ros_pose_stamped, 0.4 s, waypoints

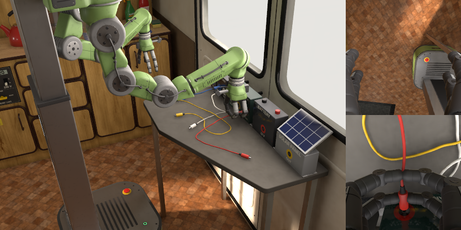R 543 -264 34, -1 0 -100, 17 99 0, 0, tips 19 -7 130, 18 5 130, -18 11 129, -18 -12 129. L 415 345 74, 0 0 -100, 0 -100 0, 126, tips 18 74 147, 18 -74 147, -18 -74 147, -18 74 147. Base. Camera -199 -1297 802, 35 78 -51, 90 -44 -6
right_pose: {position: {x: 0.5426, y: -0.2644, z: 0.0343}, orientation: {x: -0.084, y: -0.996, z: 0.001, w: 0.006}}
right_gripper: {position: 0.0000}
right_thumb: {thumb_x: 0.0189, thumb_y: -0.0067, thumb_z: 0.1295}
right_index: {index_x: 0.0184, index_y: 0.0052, index_z: 0.1298}
right_middle: {middle_x: -0.0184, middle_y: 0.0110, middle_z: 0.1287}
right_ring: {ring_x: -0.0184, ring_y: -0.0119, ring_z: 0.1292}
left_pose: {position: {x: 0.4153, y: 0.3453, z: 0.0737}, orientation: {x: -1.000, y: 0.000, z: 0.001, w: 0.000}}
left_gripper: {position: 0.1261}
left_thumb: {thumb_x: 0.0184, thumb_y: 0.0740, thumb_z: 0.1466}
left_index: {index_x: 0.0184, index_y: -0.0741, index_z: 0.1465}
left_middle: {middle_x: -0.0184, middle_y: -0.0741, middle_z: 0.1465}
left_ring: {ring_x: -0.0184, ring_y: 0.0741, ring_z: 0.1465}
base: {forward: 0.0000, left: 0.0000, turn_left: 0.000}

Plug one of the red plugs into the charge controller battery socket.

right_pose: {position: {x: 0.5571, y: -0.2667, z: 0.0372}, orientation: {x: -0.085, y: -0.996, z: 0.001, w: 0.005}}
right_gripper: {position: 0.0001}
right_thumb: {thumb_x: 0.0187, thumb_y: 0.0102, thumb_z: 0.1164}
right_index: {index_x: 0.0184, index_y: -0.0211, index_z: 0.1075}
right_middle: {middle_x: -0.0184, middle_y: -0.0138, middle_z: 0.1105}
right_ring: {ring_x: -0.0184, ring_y: 0.0141, ring_z: 0.1099}
left_pose: {position: {x: 0.4145, y: 0.3454, z: 0.0740}, orientation: {x: -1.000, y: 0.000, z: 0.001, w: 0.000}}
base: {forward: -0.0001, left: 0.0000, turn_left: 0.000}
